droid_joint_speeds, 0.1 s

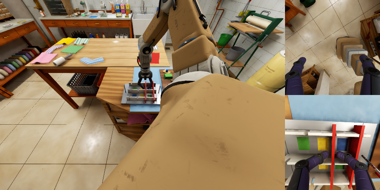R joints -44 130 -7 107 -30 15 -80, 284 -511 56, -5 1 -100, -88 -48 4, 18, tips 0 -17 146, 0 17 146. L joints -18 146 36 111 -69 49 -122, 330 335 340, 0 0 -100, 0 -100 0, 126, tips 0 75 146, 0 -74 147. Torso joints 580. Base. Head -60 50. Camera 55 -68 565, 32 -55 -77, -87 -50 0

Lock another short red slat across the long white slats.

[0.19, 0.02, -0.07, 0.08, -0.07, 0.05, 0.00, 0.85, 0.000, 0.000, 0.000, 0.000, 0.000, 0.000, 0.00, 0.00, 0.00, 0.00, 0.00, 0.00, 0.00, 0.00, 0.000, 0.000, 0.000, 0.000, 0.000, 0.000, 0.000, 0.000, 0.000, 0.00, 0.00, 0.00]
